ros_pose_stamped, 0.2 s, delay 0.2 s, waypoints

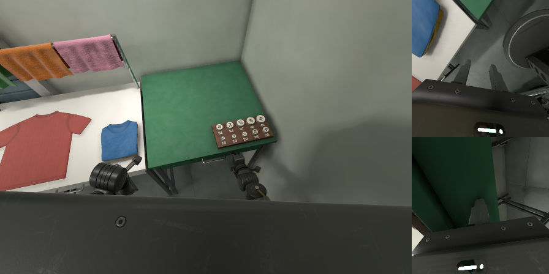R 480 -123 712, 83 22 -51, -49 -13 -86, 0. L 269 306 872, 15 13 -98, -71 -67 -20, 43. Base. Camera 113 2 1563, 48 2 -88, 4 -100 0
right_pose: {position: {x: 0.4801, y: -0.1233, z: 0.7116}, orientation: {x: -0.689, y: 0.528, z: -0.303, w: 0.393}}
right_gripper: {position: 0.0000}
left_pose: {position: {x: 0.2688, y: 0.3062, z: 0.8720}, orientation: {x: -0.913, y: 0.394, z: -0.041, w: 0.091}}
left_gripper: {position: 0.0425}
base: {forward: 0.0000, left: 0.0000, turn_left: 0.000}

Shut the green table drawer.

right_pose: {position: {x: 0.4604, y: -0.1301, z: 0.7140}, orientation: {x: -0.687, y: 0.530, z: -0.305, w: 0.394}}
left_pose: {position: {x: 0.2696, y: 0.3055, z: 0.8714}, orientation: {x: -0.914, y: 0.394, z: -0.040, w: 0.091}}
left_gripper: {position: 0.0825}
base: {forward: 0.0002, left: 0.0000, turn_left: 0.001}
